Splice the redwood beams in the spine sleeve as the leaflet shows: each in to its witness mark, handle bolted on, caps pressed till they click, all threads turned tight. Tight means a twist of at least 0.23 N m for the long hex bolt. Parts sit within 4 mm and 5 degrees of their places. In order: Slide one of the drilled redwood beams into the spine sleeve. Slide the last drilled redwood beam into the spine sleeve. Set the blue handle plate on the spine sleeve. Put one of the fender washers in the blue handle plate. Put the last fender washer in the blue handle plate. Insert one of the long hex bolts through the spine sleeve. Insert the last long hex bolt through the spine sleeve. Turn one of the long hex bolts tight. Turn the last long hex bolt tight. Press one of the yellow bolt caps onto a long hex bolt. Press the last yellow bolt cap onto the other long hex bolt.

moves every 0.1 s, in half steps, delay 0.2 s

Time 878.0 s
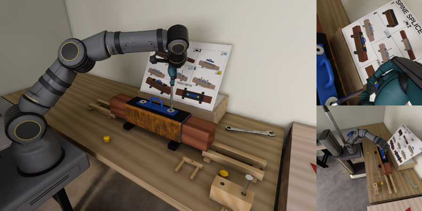C529 R512568419500600500507500600006t515526590i515550591m505538553e436533392

R500502500
R500502500
R500504500
R500504500
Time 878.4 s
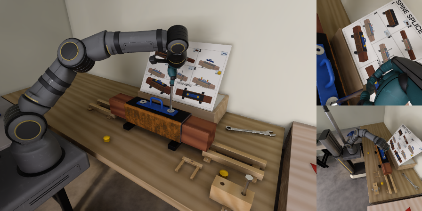C529 R512569418500600500507500600006t515526590i515550591m505538553e436533392

hold
R501504498
R501506498
R500508500
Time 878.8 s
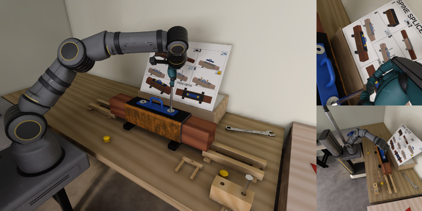C529 R512569418500600500507500600006t515526590i515550591m505538553e436533392

R500508500
R500508500
R500508500
R500510500
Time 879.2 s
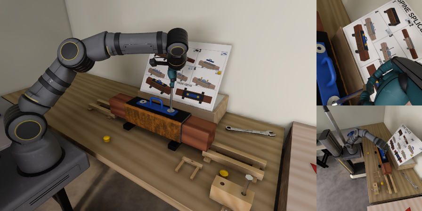C529 R512571418500600500507500600006t515526590i515550591m505538553e436533393

R500512500
R500514500
R500512500
R500508500
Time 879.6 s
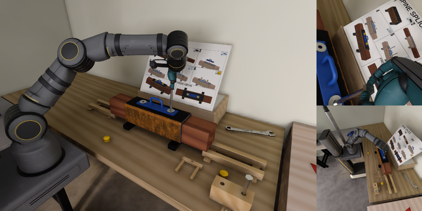C529 R512573418500600500507500600006t515526590i515550591m505538553e436533393

hold
hold
hold
R498522499503492499500
R497546497506482500500
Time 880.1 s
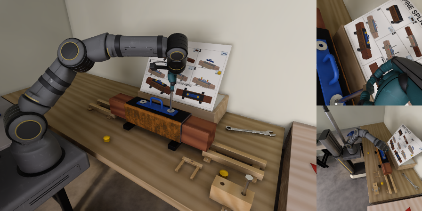C529 R512574418500600500507500600006t515526590i515550591m505538553e436533393

R497564497506458500500
R496570499504438501500
R498570499502422501500
R498568499502418501500
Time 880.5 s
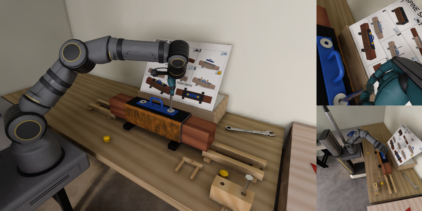C529 R512580418500600502498498600006t515526590i515550591m505538553e437535393

R498558499502426501500
R498548499500440500500
R498534499500460500500t501506499i502492496
R498526499500478500500
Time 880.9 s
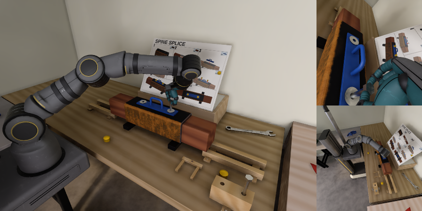C529 R511590418499600503457497590006t515526590i515550591m505538553e448547391

R498522499
R500520500500500500500
R500514500496514499500
R501506498494536498500
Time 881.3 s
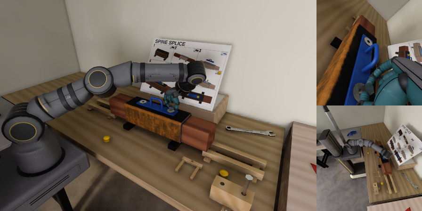C529 R511596418498600502441497581006t515525591i516550591m505538553e452554389

R501504498494574498500
R501504498496610499500
R501504498498636499500
R501500496498648499500
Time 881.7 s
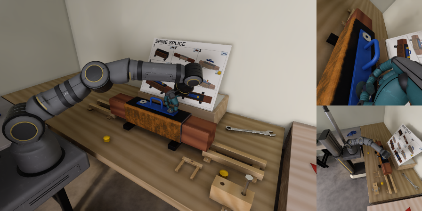C529 R511597418499600501455499589006t515525590i517549591m505538553e448548392

R501498498500652500500
R501496498500652500500
R501496498500652500500
R501498498500652500500t502508497i500494497e394504574
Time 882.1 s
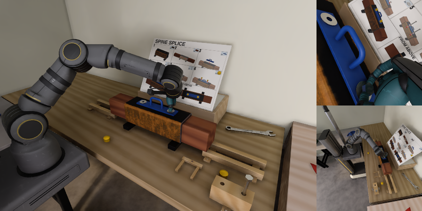C529 R512598417500600499529501596006t515525591i517549591m505538553e431533399

R501500498501654498500
R500498500500646496500
R499496502500606494500
R501496503500560494500
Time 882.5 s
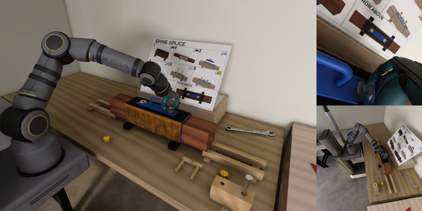C529 R512598417497600500591503542006t515525591i516549591m505538553e415531409

hold
R501498503
hold
hold
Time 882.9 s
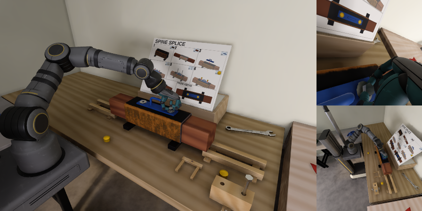C529 R512598417500600500600500498006t515525591i515549591m505538553e408541420

hold
Rt501504498i500497498
R501496503t501500500i500499500
Rt500499500i500501500
R501494503t500498500i500501500
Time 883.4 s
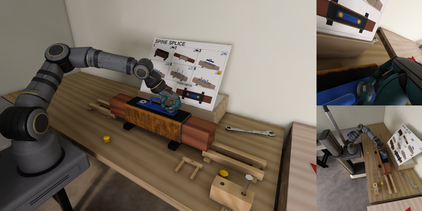C529 R512598417500600500600500497007t515525591i515550591m505538553e408542421

R502486501t500497500i500502499
R502474501t500497499i500503499
R501462498t499494500i499508500m500499504
R500454500t499497499m500499506
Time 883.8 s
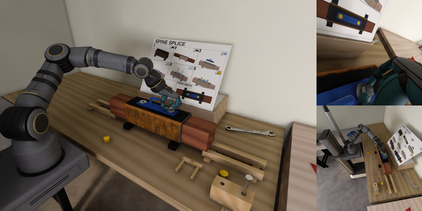C529 R512596417500600500600500497010t515522591i515552591m505538553e408542421

R500438500t499499500m500499506
R500428500m500500505
R500442500m500500504
hold
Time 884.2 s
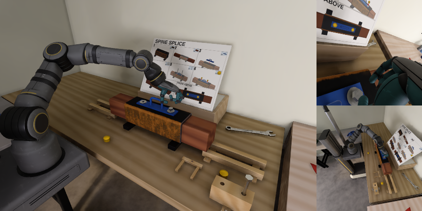C529 R512588417500600500600500497017t514519590i514559591m505536559e407540420

hold
Rm500500501
hold
hold
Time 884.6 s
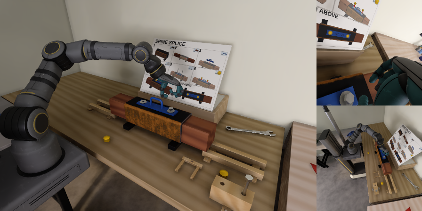C529 R512583417500600500600500497016t514519591i514559592m505536562e407539419

B499496500
B496486500
R503500497 B493471500
B489457500
B487447500
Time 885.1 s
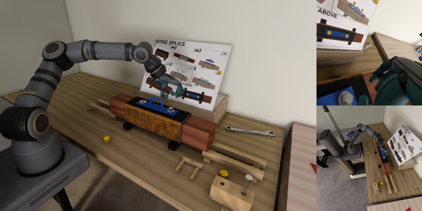C529 R513583416500600500600500497016t514519591i514559592m505536562e409539417

B486443500
B486445500
B488452500
B491463500
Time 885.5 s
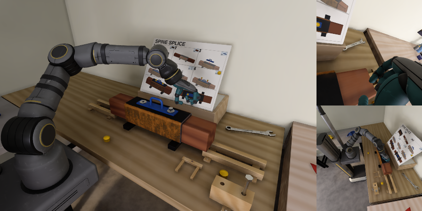C529 R527583399500600500600500497016t514519591i514559592m505536562e423539402

B494478500
hold
hold
hold
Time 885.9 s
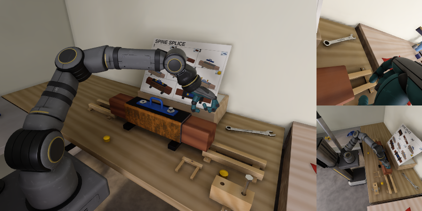C529 R539583387500600501600500497016t514519591i514559592m505536562e434539389

hold
hold
hold
hold
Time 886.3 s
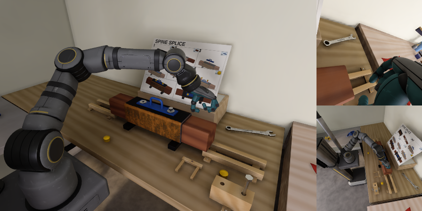C529 R538583387500600500600500497016t514519591i514559592m505536562e434539389

R512504474500494500500
R523508444500486500500
R537514407500476500500
R547518381500470500500
R552522361500466500500
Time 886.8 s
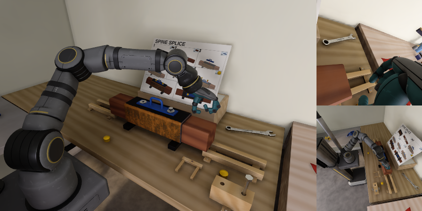C529 R539583384500600500600500499016t514519591i514559592m505536562e435538388

R557524353500464500500
R558524349500462500500
R558522351500462500500
R556520356499462497500
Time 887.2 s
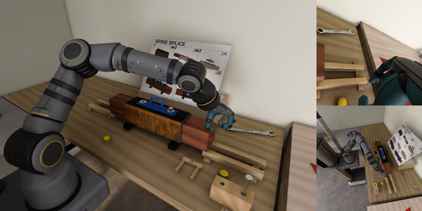C529 R547587364499600500599501517016t514519591i514559592m505536562e447531376

R549522369501466498500
R538530399501474498500
R523536434501484498500
R513530466
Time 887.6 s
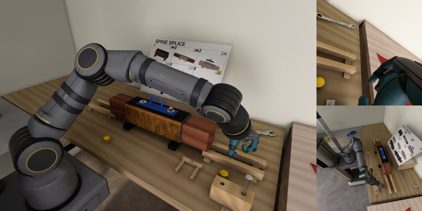C529 R556590341499600500593501537016t514519591i514559592m505536562e463533362

R505518487
hold
hold
hold
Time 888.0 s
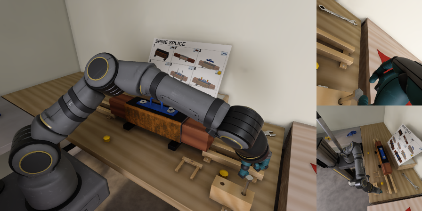C529 R559595332500600500590500544016t514519591i514559592m505536562e469536356

R498516499
R496530499499498502500
R496540500
R497536501
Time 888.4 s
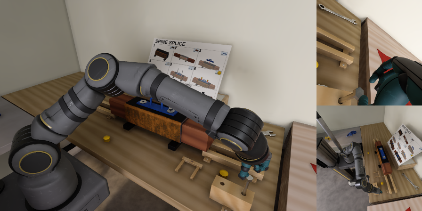C529 R559596332500600500590500544016t514519591i514559592m505536562e469536356

R499524502
hold
hold
hold
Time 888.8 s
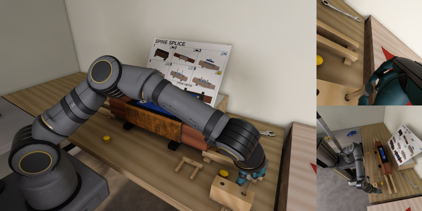C529 R559602332499600500590500544016t514519591i514559592m505536562e470538356

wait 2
Rt500503500i500497500
Rt501505500i501495500
hold
Ri501495500
Rt500502500i500495500
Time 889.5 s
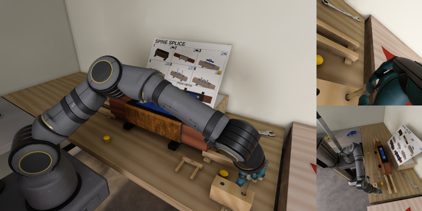C529 R559602332499600500590501544013t514521591i514557592m505536562e470538356

Ri500495500
Rt500502500i500495500
Rt500500499i500499499
Rt500503498i501497498m500500498
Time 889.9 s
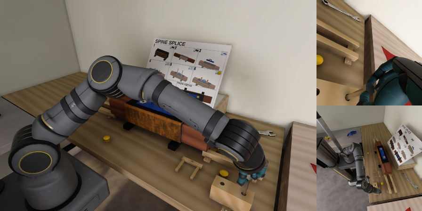C529 R559602332499600500590500544007t515524591i515552592m505536562e470538356

Rt500506496i501494496m500500497
hold
Rt501507498i501493497m500500497
Rm500500497
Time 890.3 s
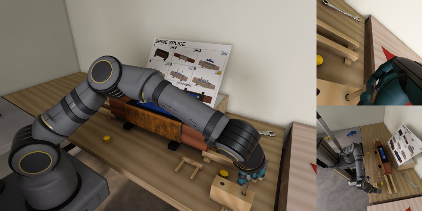C529 R559602332499600500590501544006t514525590i515551591m505536561e470538356

Ri501493497
Rt501507497m500500497
hold
hold
R500472500m500500498
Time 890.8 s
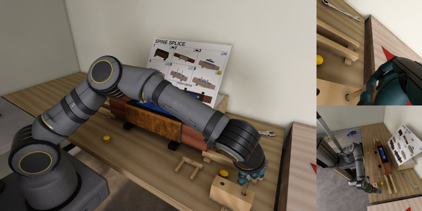C529 R559602332499600500590501544005t515526590i515550591m505536556e470538356

R500442500
R500416500
R500406500
R499404502m500501499
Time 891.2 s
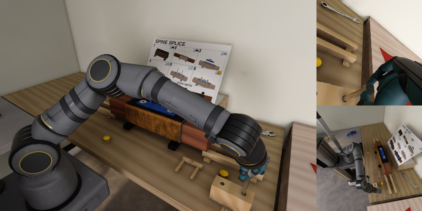C529 R559597332500600500590500544005t515526590i515550591m505536554e470537356

R499408502
R500432500
R500462500
hold
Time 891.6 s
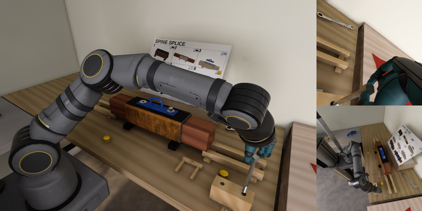C529 R559582332500600500590500544006t515526590i515550591m505537553e468534355

hold
hold
B499500500
B492495500
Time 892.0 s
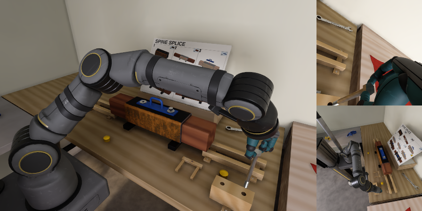C529 R558579332499600500590501544006t515526590i515550591m505537553e467533354

B479488500
B466480500
B461478500
B465480500
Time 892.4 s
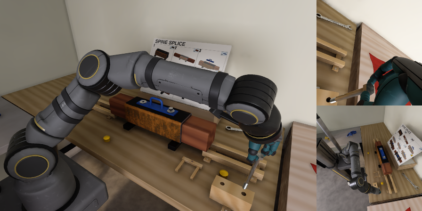C529 R558580327499600500590501544006t515526590i515550591m505537553e467533350

B477487500
hold
hold
hold
